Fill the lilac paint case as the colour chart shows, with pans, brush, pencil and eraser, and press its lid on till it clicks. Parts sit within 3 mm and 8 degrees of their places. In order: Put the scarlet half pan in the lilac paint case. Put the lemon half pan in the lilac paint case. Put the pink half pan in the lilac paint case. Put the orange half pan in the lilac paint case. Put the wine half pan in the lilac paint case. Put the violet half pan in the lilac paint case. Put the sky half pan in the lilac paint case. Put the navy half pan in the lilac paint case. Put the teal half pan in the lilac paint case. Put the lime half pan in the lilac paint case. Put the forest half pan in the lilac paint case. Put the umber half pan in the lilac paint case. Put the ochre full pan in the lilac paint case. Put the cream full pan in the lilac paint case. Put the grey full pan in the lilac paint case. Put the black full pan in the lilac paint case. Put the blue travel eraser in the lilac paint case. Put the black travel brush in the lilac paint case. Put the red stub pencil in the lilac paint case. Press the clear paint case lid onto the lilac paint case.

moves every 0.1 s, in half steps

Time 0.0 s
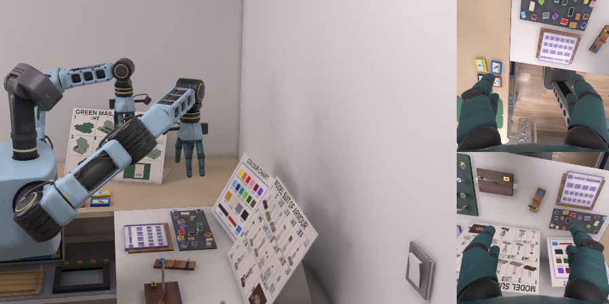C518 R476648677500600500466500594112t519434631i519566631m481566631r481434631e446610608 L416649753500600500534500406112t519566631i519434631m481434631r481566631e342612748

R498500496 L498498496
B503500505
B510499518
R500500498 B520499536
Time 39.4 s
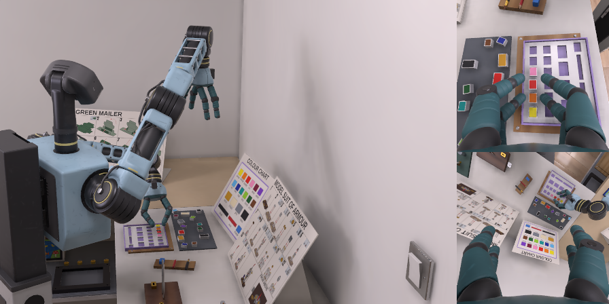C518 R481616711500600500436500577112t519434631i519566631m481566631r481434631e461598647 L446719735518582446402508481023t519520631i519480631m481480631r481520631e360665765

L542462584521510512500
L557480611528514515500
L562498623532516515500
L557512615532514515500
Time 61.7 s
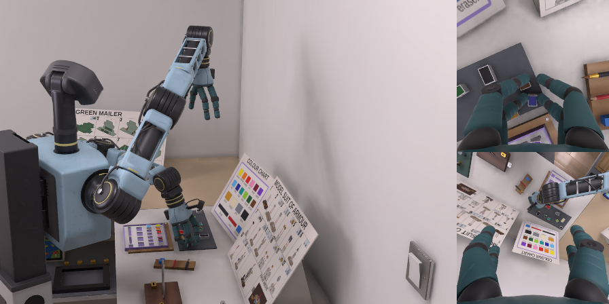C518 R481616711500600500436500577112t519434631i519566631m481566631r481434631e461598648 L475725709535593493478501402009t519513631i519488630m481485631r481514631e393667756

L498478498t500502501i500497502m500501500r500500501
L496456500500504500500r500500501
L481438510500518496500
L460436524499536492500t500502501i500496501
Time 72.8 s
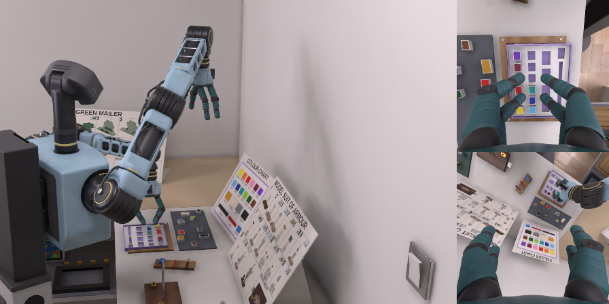C518 R481616711500600500436500577112t519434631i519566631m481566631r481434631e461599648 L439714726504597476402500482023t519519631i519480631m481481631r481520631e366658767

hold
hold
L511502485500500496500
L523504468497500490500
L546508439494498480500
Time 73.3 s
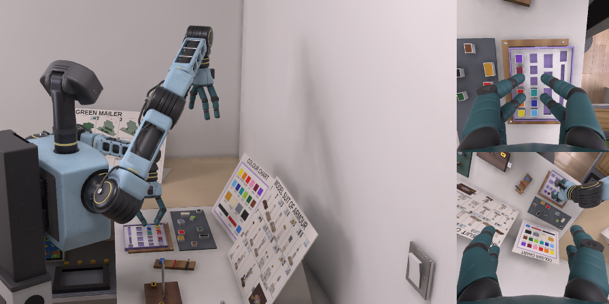C518 R481616711500600500436500577112t519434631i519566631m481566631r481434631e461599648 L441715724507597476402502482023t519519631i519480631m481481631r481520631e367659766

L568512413489498473500
L577514402489498469500
L575516402489498469500
L555520426492498475500
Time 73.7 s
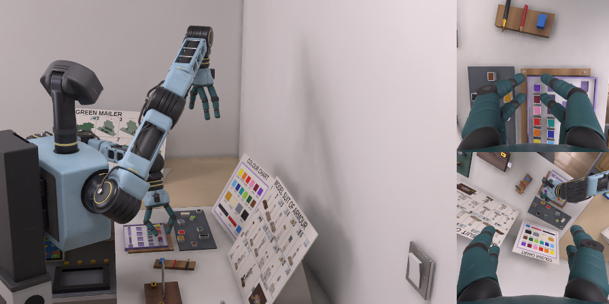C518 R481616711500600500436500577112t519434631i519566631m481566631r481434631e461599648 L453717710521593471403516481023t519520631i519480631m481481631r481520631e374663765

L534526453e523520490
L516526476497500490500
L507522489
hold
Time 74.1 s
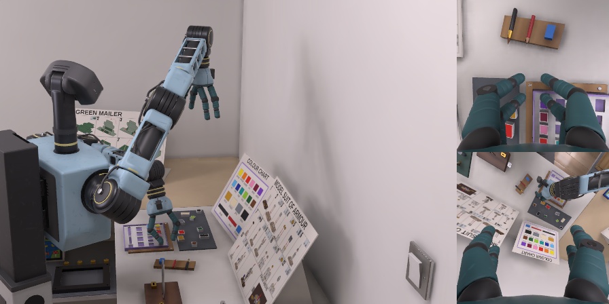C518 R481616711500600500436500577112t519434631i519566631m481566631r481434631e461599648 L456721706526592469404520480023t519520631i519480631m481481631r481520631e377666763

L500506498
L498502500
L498500504
L499498506
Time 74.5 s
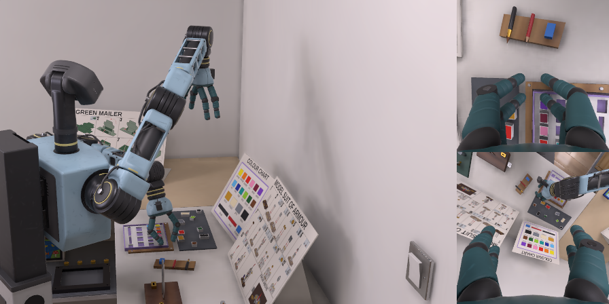C518 R481616711500600500436500577112t519434631i519566631m481566631r481434631e461599648 L456721706526591469404521480023t519520631i519480631m481481631r481520631e377666763

L499498508
L497498508
L497500506
L496500504
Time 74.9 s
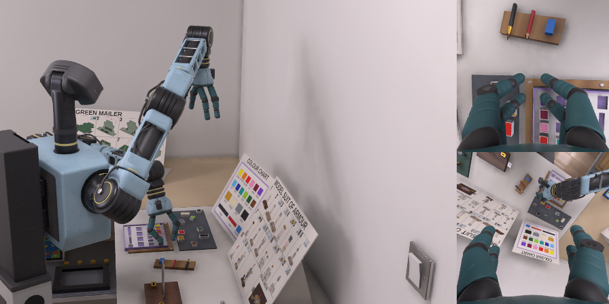C518 R481616711500600500436500577112t519434631i519566631m481566631r481434631e461599648 L456721708526591469404521480023t519520631i519480631m481481631r481520631e376666763

L498498500
L500488500500500502500
L500476498503500506500
L504466498506498520500
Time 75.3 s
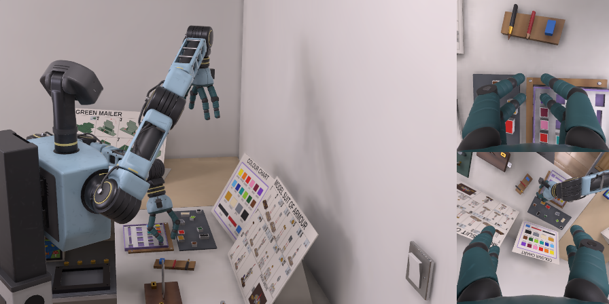C518 R481616711500600500436500577112t519434631i519566631m481566631r481434631e461599648 L456719708525592470404519480023t519520631i519480631m481481631r481520631e376665764

L506464495511498533500
L508466495514498537500
L505474493511498533500
L504482496508500523500
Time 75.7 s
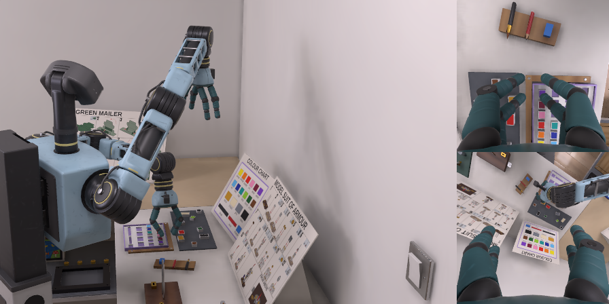C518 R481616711500600500436500577112t519434631i519566631m481566631r481434631e461599648 L456715708508596475402503480023t519520631i519480631m481481631r481520631e385662761

hold
L500496498503500506500
L498498498
hold
hold
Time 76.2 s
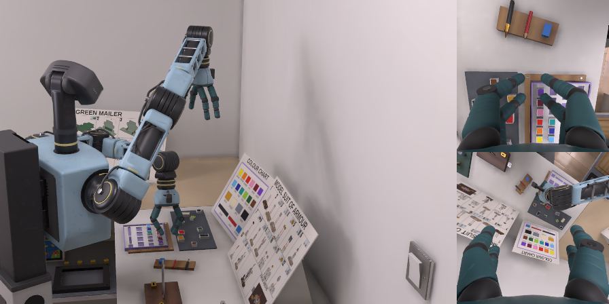C518 R481616711500600500436500577112t519434631i519566631m481566631r481434631e461598648 L456714708504597477402500480023t519520631i519480631m481481631r481520631e389661760

hold
L505498514500504500500
L511500535498512500500
L523498574498524498500
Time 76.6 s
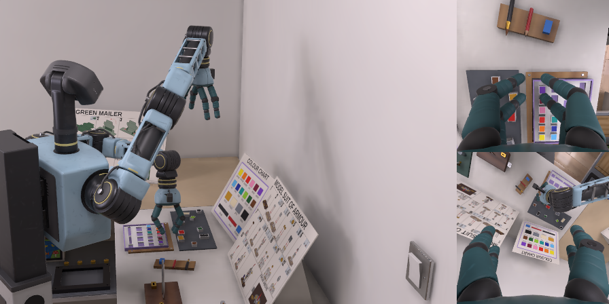C518 R481616711500600500436500577112t519434631i519566631m481566631r481434631e461598648 L457714710504597476401499483023t519520631i519480631m481481631r481520631e388660760

L532500609496534498500
L541498641496542498500e506488499
L545500658496548500500
L548498668496550500500
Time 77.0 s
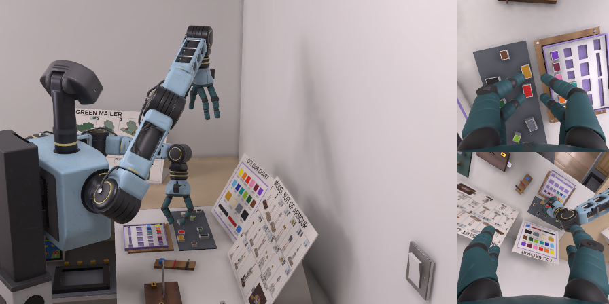C518 R481616711500600500436500577112t519434631i519566631m481566631r481434631e461598647 L462714728499596473400500501023t519520631i519480631m481481631r481520631e389659760

L550500668496552498500
L545508654498546498500
L537518631498540498500
L525532590500528500500
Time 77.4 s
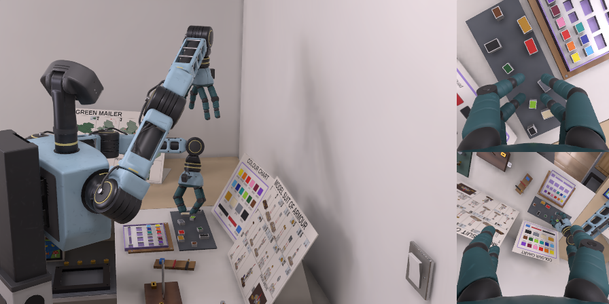C518 R481616711500600500436500577112t519434631i519566631m481566631r481434631e461598647 L470716755492595471404500529023t519520631i519480631m481481631r481520631e398658755

L513542551502518500500
L504536522
hold
hold
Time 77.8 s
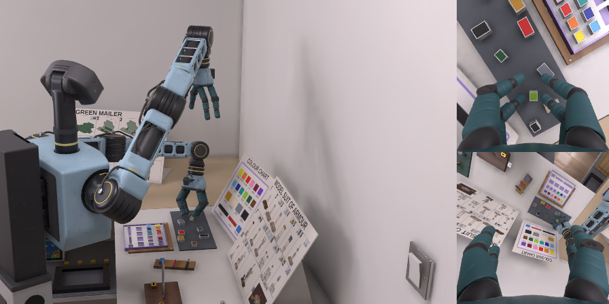C518 R481616711500600500436500577112t519434631i519566631m481566631r481434631e461598647 L471721760490595472406500534023t519520631i519480631m481481631r481520631e405660750

hold
hold
hold
L498510496
L496520496
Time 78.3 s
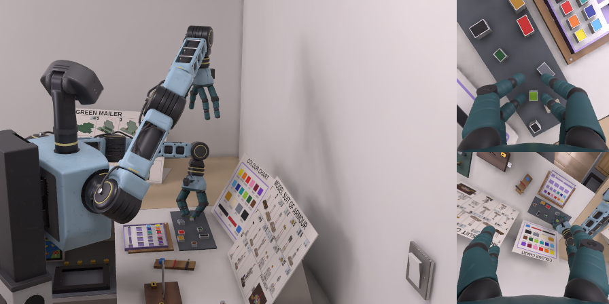C518 R481616711500600500436500577112t519434631i519566631m481566631r481434631e461598647 L472722760490596472406500534023t519520631i519480631m481481631r481520631e405660750

L496526496
L496522496t500494500i500506500m500506500r500494500
L498514498
hold
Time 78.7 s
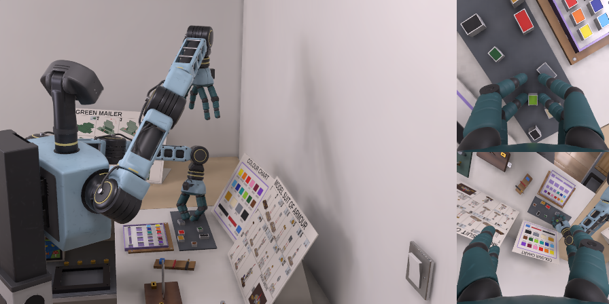C518 R481616711500600500436500577112t519434631i519566631m481566631r481434631e461598647 L471725760490596472406500534014t519515631i519485631m481485631r481516631e405662749

Lt500496499i500506498m500506498r500494498
L498498496t500499500i500501500m500502500r500498500
L498480496m500502499r500498499
L495458492500498500500r500498500
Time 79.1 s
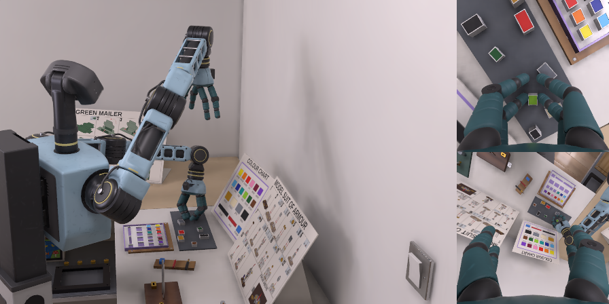C518 R481616711500600500436500577112t519434631i519566631m481566631r481434631e461598647 L471724760490596473406500534010t519513631i519487631m481485631r481515631e405662749

L482440476496492500500t500501500e463478532
L461434451492482499500r500497499e433478555
L432450416484468498500m500503499
L407470386478456496500r500496499
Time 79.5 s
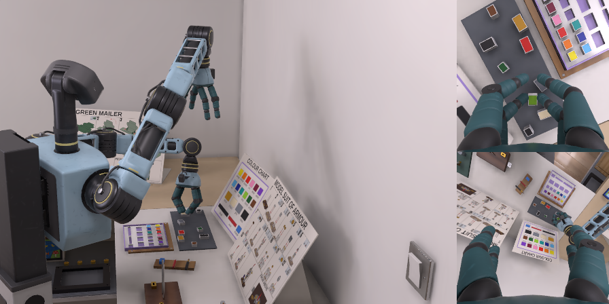C518 R481616711500600500436500577112t519434631i519566631m481566631r481434631e461598647 L466716752494595468403502524011t519514631i519486631m481485631r481515631e396659757

L387484364472448497500
L378492353469444495500
L380496355469444495500e344520529
L391506366473450492500m500504499r500496499e359512515
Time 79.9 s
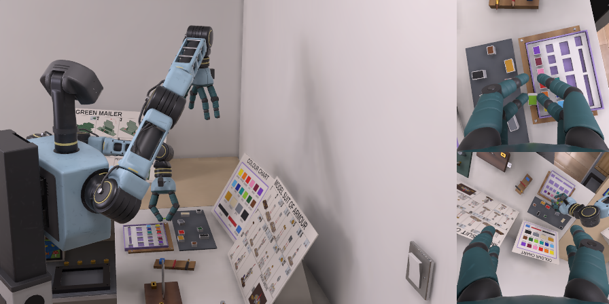C518 R480616711500600500436500577112t519434631i519566631m481566631r481434631e461598647 L449715731509590457400508495011t519514631i519486631m481485631r481514631e371663765

L418520397477462494500
L445534431
L472532462490488499500
Lm500505499
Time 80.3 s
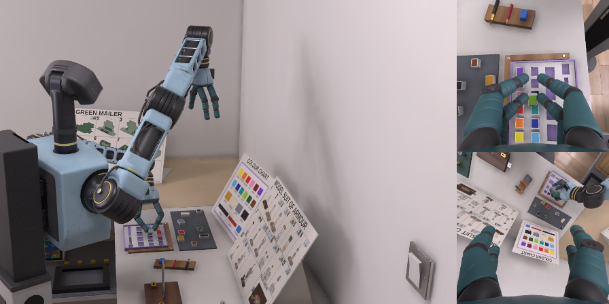C518 R480616711500600500436500577112t519434631i519566631m481566631r481434631e461598648 L441719720517586452402509481011t519514631i519486631m481485631r481514632e358664766

hold
Lr500495498
L498500496
hold
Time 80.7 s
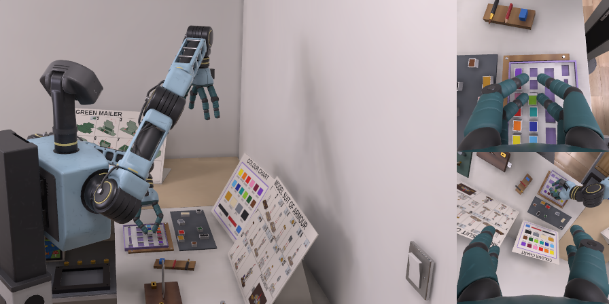C518 R481616711500600500436500577112t519434631i519566631m481566631r481434631e461598648 L440720720518586451402509481011t519514631i519486631m481485632r481514631e357665766

Lm500505498
hold
Lm500506498r500495498
hold
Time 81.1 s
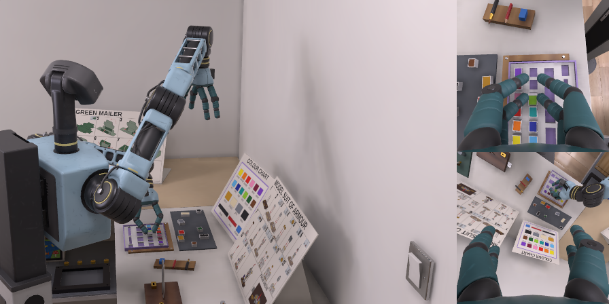C518 R481616711500600500436500577112t519434631i519566631m481566631r481434631e461598648 L440720720518586451402509481011t519514631i519486631m481486631r481514631e357665765

hold
L500506498m500506498
L502514498500502500500r500494498
L502520498
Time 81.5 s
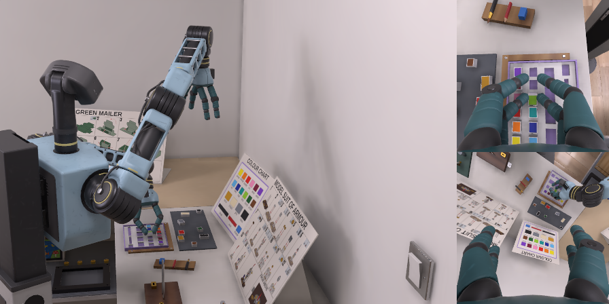C518 R481616711500600500436500577112t519434631i519566631m481566631r481434631e461598648 L440721720517585451402509481011t519514631i519486631m481486631r481514631e357665765

L500518498
L498512498
L496506498m500507497
hold
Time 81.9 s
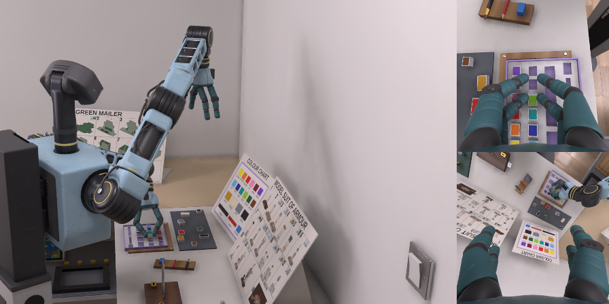C518 R481616711500600500436500577112t519434631i519566631m481566631r481434631e461598648 L440723720517585451402509481011t519514631i519486631m481486631r481514631e357666765

L496500500
hold
Lt500506500i500494500m500500498r500500498
Lm500499498r500501498
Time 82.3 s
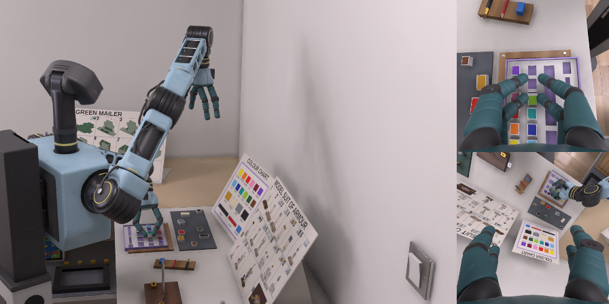C518 R481616711500600500436500577112t519434631i519566631m481566631r481434631e461598648 L440723720517585451402509481017t519517631i519484631m481485631r481515630e357666765

Lm500499498r500502498
Lm500499499r500503499
L500496498m500498500r500503501
L500482498m500497501r500503502
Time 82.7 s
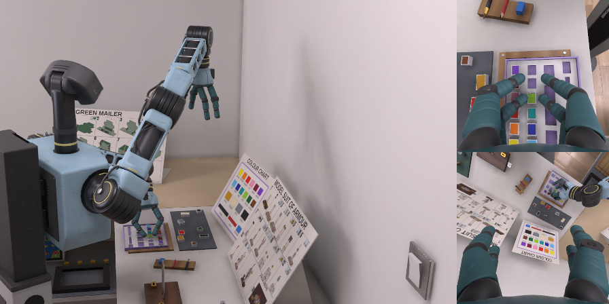C518 R481616711500600500436500577112t519434631i519566631m481566631r481434631e461598648 L440723721517585451402509481023t519520631i519481631m481484629r481517629e357666765

L506464499m500497502r500503502
L527452508502496502500
L554448517505492506500m500498501
L593460531509486509500
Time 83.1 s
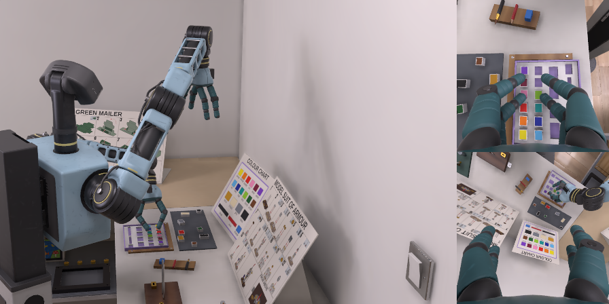C518 R480616711500600500436500577112t519434631i519566631m481566631r481434631e461598648 L444716722517586452402508479023t519520631i519480631m481481631r481520631e359664766

L629476542513482511500e622488490
L652490552515478513500
L662498555517478512500
L654506552517478512500
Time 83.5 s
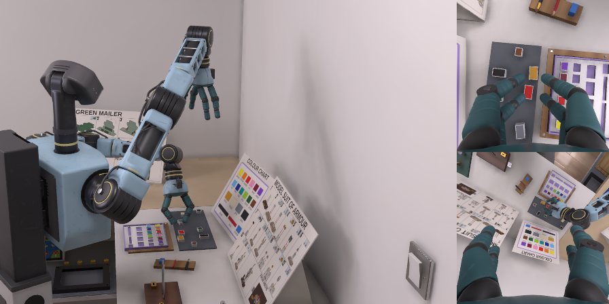C518 R481616711500600500436500577112t519434631i519566631m481566631r481434631e461599648 L467715731515590460405502470023t519520631i519480631m481480631r481520631e379663763

L637514545515480511500
L600526533513484507500
L562536520
L529532509
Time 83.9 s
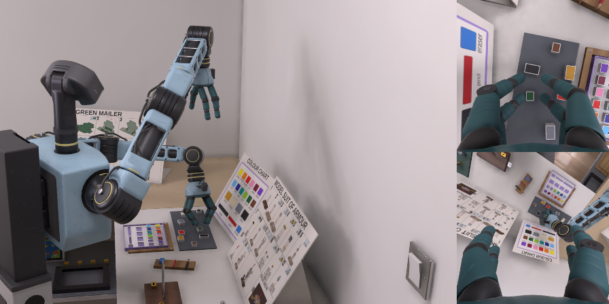C518 R481616711500600500436500577112t519434631i519566631m481566631r481434631e461598647 L482719736513593465407499463023t519520631i519480631m481480631r481520631e397663755

L510520503504498500500
hold
hold
hold
hold
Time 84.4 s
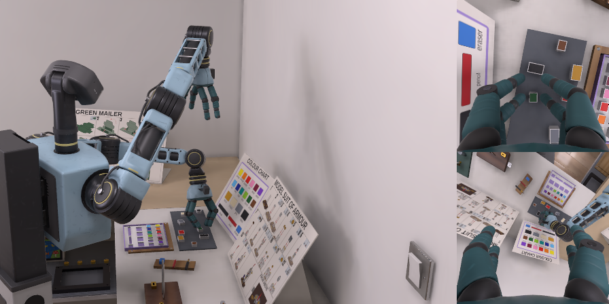C518 R481616711500600500436500577112t519434631i519566631m481566631r481434631e461598647 L483721736513593467407500462023t519520631i519480631m481480631r481520631e399663754

L498512498
L498522498
L498528498
L498524498t500495500i500506500m500505500r500494500
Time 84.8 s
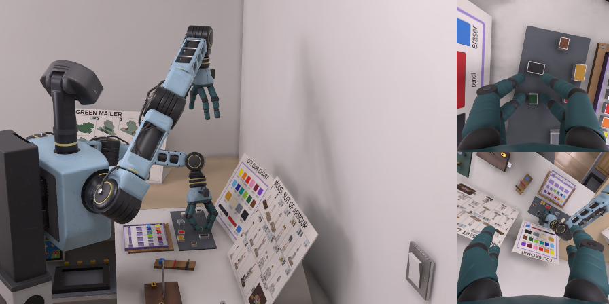C518 R481616711500600500436500577112t519434631i519566631m481566631r481434631e461598647 L483724737513593467407500462023t519520631i519480631m481480631r481520631e399665753

L498516498
Lt500495500m500505500
Lt500497499i500504499m500504499r500496499
L500500498t500494498i500509497m500509497r500490497
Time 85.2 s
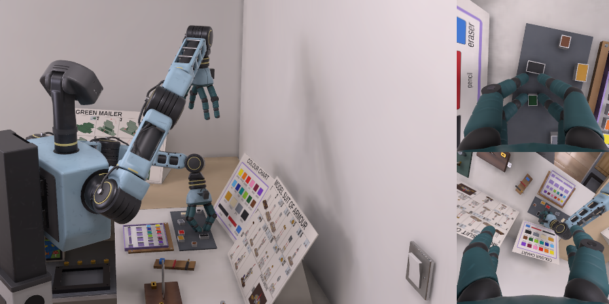C518 R480615711500600500436500577112t519434631i519566631m481566631r481434631e461598647 L483725736513593467407500462011t519514631i519487631m481485631r481515631e399665753

L500484498t500499500i500501500m500502500r500498500
L496464496i500498501r500498500e497478508
L479442488498502496500
L453432474495506494500m500502500
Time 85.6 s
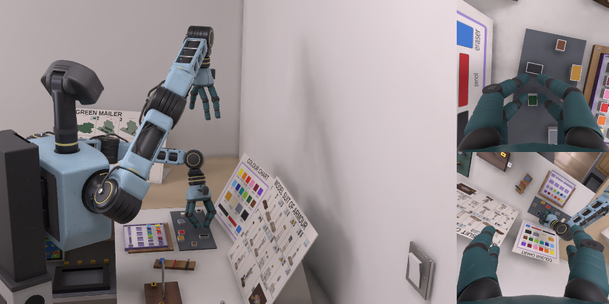C518 R481616711500600500436500577112t519434631i519566631m481566631r481434631e461598647 L482720736514593466407500463010t519513631i519487631m481485632r481515632e398663754

L415446454489512489500i500499500r500497499
L379466435483518486500m500503499
L354484419478520484500
L341494415474522484500r500497499e353518538
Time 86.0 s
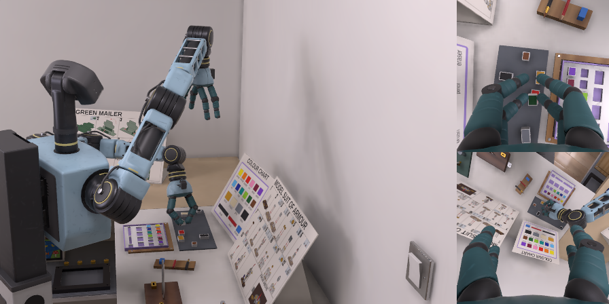C518 R481616711500600500436500577112t519434631i519566631m481566631r481434631e461598647 L468715728518590460405505469010t519513631i519487631m481485632r481515631e382663762

L345500414475522486500m500503499
L360510421477522488500m500504499r500496499
L396524440
L434536460488512497500
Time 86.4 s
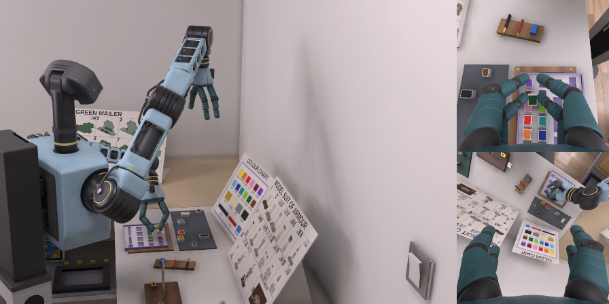C518 R480615711500600500436500577112t519434631i519566631m481566631r481434631e461598647 L445716715520583448403510479010t519513631i519487631m481485632r481515632e362665765

L466532479
L485520489496504500500r500496498
Lm500504498
Lm500505498r500495498
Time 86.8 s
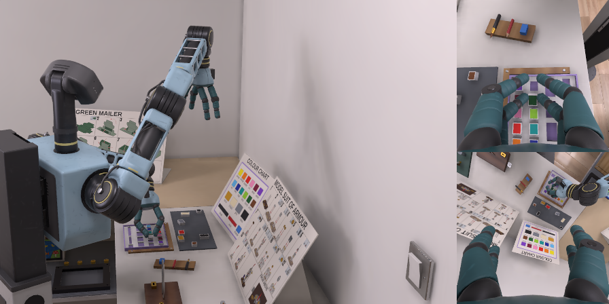C518 R481616711500600500436500577112t519434631i519566631m481566631r481434631e461598647 L442720714518582445402509480010t519513631i519487631m481486631r481514631e359667765

hold
hold
hold
L500508498
L500514498500502500500m500505498
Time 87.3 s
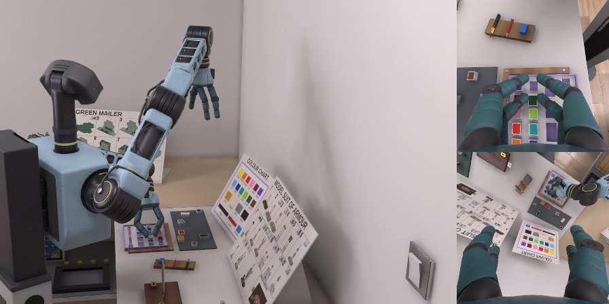C518 R481616711500600500436500577112t519434631i519566631m481566631r481434631e461598647 L442720714518582445402509481010t519513631i519487631m481486631r481514631e359667765

L498518498
L498518498
L496512498r500494498
L496506498m500506498
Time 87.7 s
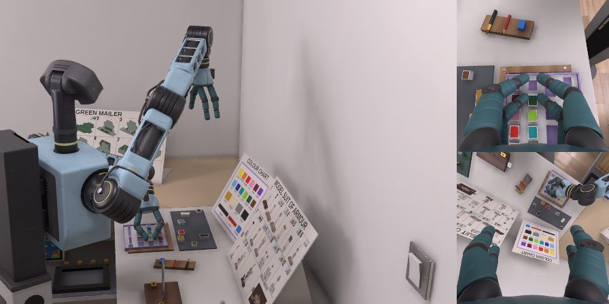C518 R481616711500600500436500577112t519434631i519566631m481566631r481434631e461598647 L441723714518582445402509481010t519513631i519487631m481486631r481514631e359668765

L496502500
L496500502
hold
Lt500507500i500494500m500500499r500500499
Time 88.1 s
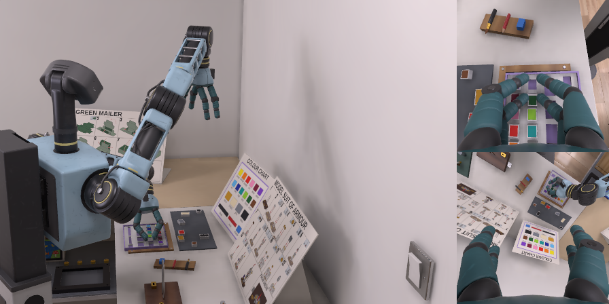C518 R481616711500600500436500577112t519434631i519566631m481566631r481434631e461598647 L441723714518582445402509481011t519513631i519486631m481486631r481514631e358668765

Lm500499499r500502499
Lm500498499r500503499
Lm500498499r500503500
L500496498m500497500r500503500
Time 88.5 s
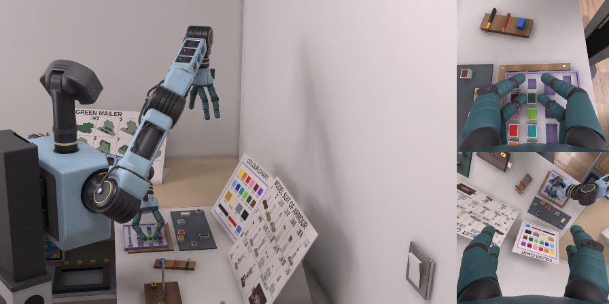C518 R481616711500600500436500577112t519434631i519566631m481566631r481434631e461598647 L441723714518582445402509481023t519520631i519481631m481483630r481516630e358668765

L502478496r500504501
L510460495502500502500m500498501
L539448490506500503500m500498501
L575450483513498507500e594484499
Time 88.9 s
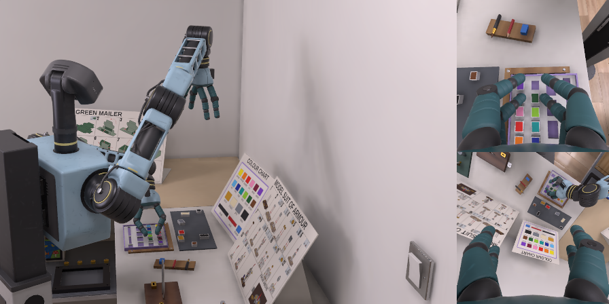C518 R480616711500600500436500577112t519434631i519566631m481566631r481434631e461598647 L444718714517583446402508481023t519520631i519481631m481481631r481520631e360667765

L620466475519498512500
L654482467526498516500
L670498466530498515500
L661510465530498515500
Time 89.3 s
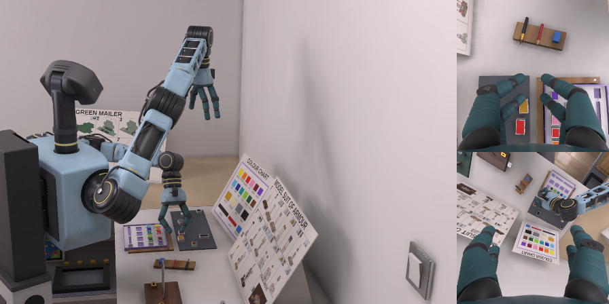C518 R481616711500600500436500577112t519434631i519566631m481566631r481434631e461599648 L466715711510590457402502482023t519520631i519481631m481480631r481520631e384665761

L622524472523498510500
L579536481517498506500
L537532490
L516522495
